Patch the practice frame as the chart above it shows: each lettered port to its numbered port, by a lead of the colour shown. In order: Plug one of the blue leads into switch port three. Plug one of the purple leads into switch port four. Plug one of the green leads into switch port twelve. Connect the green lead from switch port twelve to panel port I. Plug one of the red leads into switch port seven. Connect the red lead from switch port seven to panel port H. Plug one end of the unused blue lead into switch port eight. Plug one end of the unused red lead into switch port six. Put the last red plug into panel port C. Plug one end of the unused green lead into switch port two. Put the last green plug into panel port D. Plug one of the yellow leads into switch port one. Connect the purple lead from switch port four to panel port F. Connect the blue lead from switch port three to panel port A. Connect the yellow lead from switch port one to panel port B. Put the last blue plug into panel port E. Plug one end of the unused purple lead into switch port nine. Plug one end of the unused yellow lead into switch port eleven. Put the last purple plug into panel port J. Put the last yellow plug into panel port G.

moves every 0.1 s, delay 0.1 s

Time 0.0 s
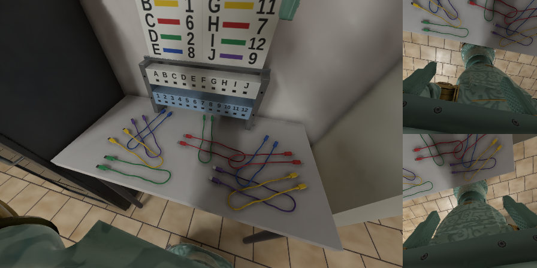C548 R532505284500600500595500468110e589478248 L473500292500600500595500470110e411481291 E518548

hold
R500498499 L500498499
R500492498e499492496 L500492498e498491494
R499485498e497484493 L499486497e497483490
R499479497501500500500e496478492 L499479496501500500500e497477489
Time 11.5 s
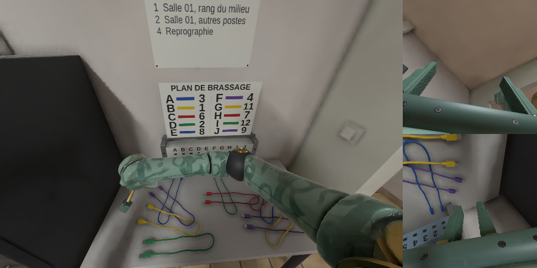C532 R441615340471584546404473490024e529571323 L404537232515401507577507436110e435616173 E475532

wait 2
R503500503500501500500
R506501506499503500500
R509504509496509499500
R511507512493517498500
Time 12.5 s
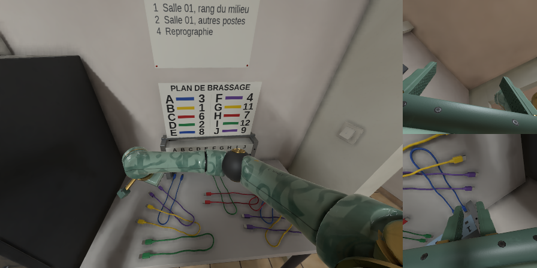C532 R448620348491592538410476537024e526571322 L404537232515401507577507436110e435616173 E475532

R512510513488530503500
R512510513489530504500
R513510513490530506500
R512509512491530508500
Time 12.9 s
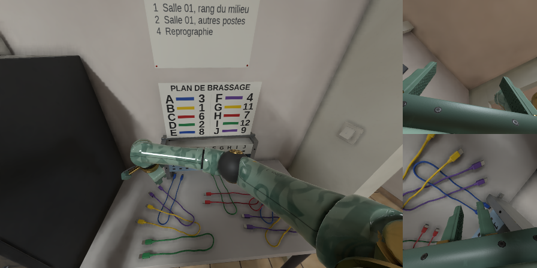C532 R453624352499597526433480572024e524571321 L404537232515401507577507436110e435616173 E475532

R513509513492530509500
R512510513492530510500
R512510513494530511500
R512510513495530511500
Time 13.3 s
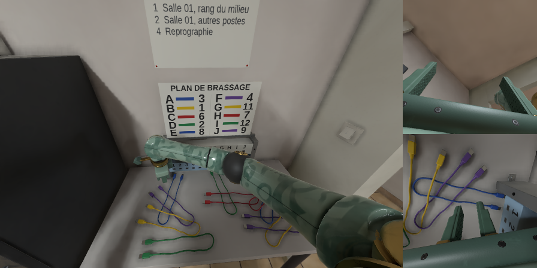C532 R459629359493599515480484597024e529574322 L404537232515401507577507436110e435616173 E475532

R513510513497530511500
R513510513498530512500
R512510513500530513500
R512510513501531513500
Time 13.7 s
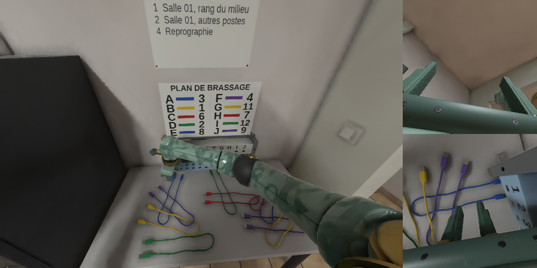C532 R463633364484597516521488597024e536577323 L404537232515401507577507436110e435616173 E475532

R512510512502531512500
R511510512503531512500
R510511512505531511500
R510513512507531510500e512512494
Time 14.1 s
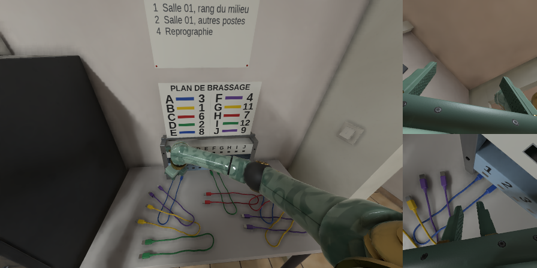C532 R469638370477592531568492573024e547584321 L404537232515401507577507436110e435616173 E475532

R509514511508531510500
R508515510509532509500
R505516509510532508500
R504517510511532506500
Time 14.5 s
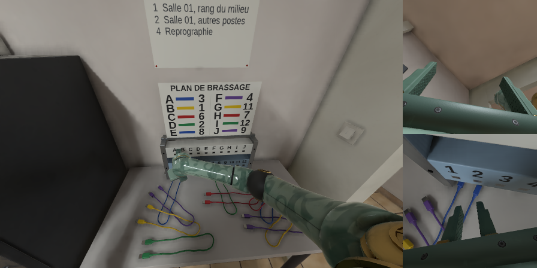C532 R472645374485584552594496533024e546591317 L404537232515401507577507436110e435616173 E475532

R502516512511532505500
R500515513511531504500
R499513514510525502500
R499511513507518500500
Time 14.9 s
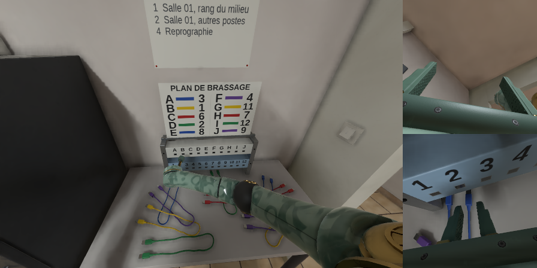C532 R473651379504576565600499494024e536594312 L404537232515401507577507436110e435616173 E475532

R500507511504509500500
R500503508502503500500
R501501504
hold
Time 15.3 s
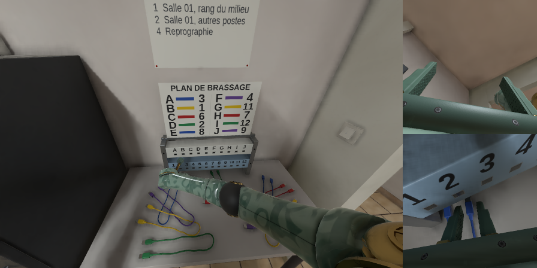C532 R473654383512572568598500482024e524591309 L404537232515401507577507436110e435616173 E475532

hold
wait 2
R500501500
R499503501
R498504501
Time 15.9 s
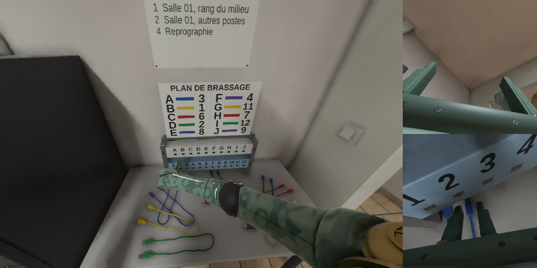C532 R472655384512572568598500483024e523591309 L404537232515401507577507436110e435616173 E475532

R499504501500501500500
R499504501
R499504500
R500504500
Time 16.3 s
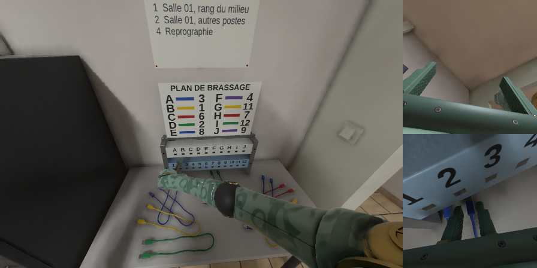C532 R472656384513572568598500482024e520590308 L404537232515401507577507436110e435616173 E475532

R500504500
R500504501499500500500
R500504501
R500504501
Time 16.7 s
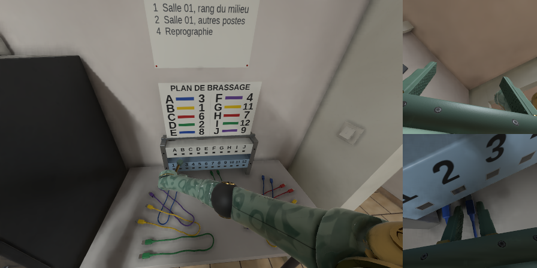C532 R472658384513573568598500482024e518589307 L404537232515401507577507436110e435616173 E475532

R500504500
R500504500
R501504500
R500504500
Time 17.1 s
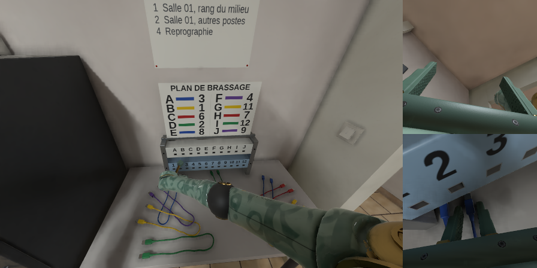C532 R472660385513572568598500482024e515588306 L404537232515401507577507436110e435616174 E475532

R500505500
R500500500
hold
hold
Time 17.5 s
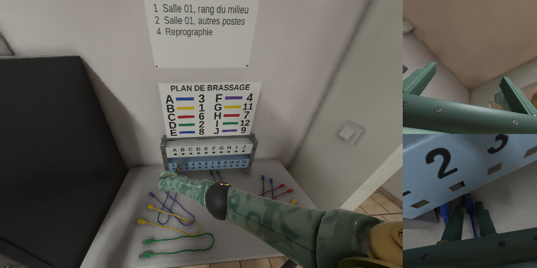C532 R472660385513572568598500482024e514588306 L404537232515401507577507436110e435616173 E475532

hold
R501500500
hold
R501500501
R501499502
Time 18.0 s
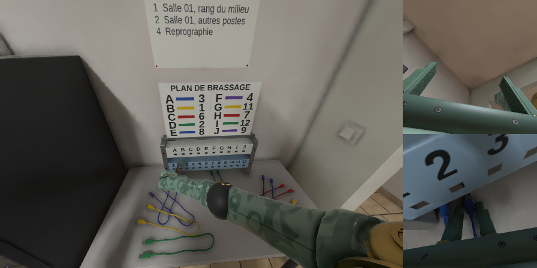C532 R472660385513573568598500482024e515588306 L404537232515401507577507436110e435616173 E475532

R501499503
hold
hold
R500499499500500500476
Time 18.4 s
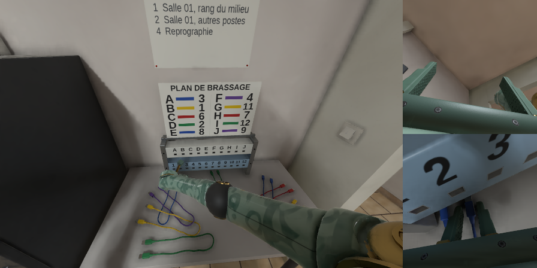C532 R472660385513573568598500482024e514587306 L404537232515401507577507436110e435616173 E475532

hold
hold
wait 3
R500495491500499500500
R501487481
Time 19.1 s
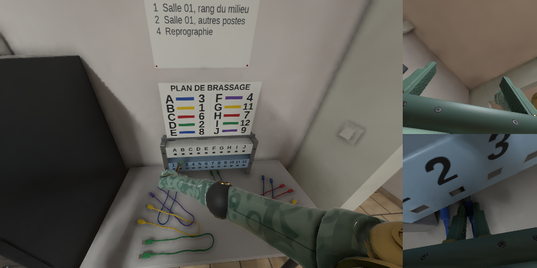C532 R472659385513573568598500482013e518589307 L404537232515401507577507436110e435616173 E475532

R504476473501498500500
R505468468501496500500
R506467461501495500500
R507470456501496500500e531519490
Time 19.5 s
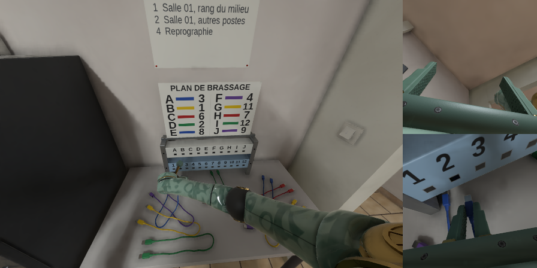C532 R472651375510572568599500486013e532597308 L404537232515401507577507436110e435616173 E475532

R509477452501496499500e526519486
R511485450501495499500e523521481
R515489462501495499500e524517484
R518489482501496500500e525507494
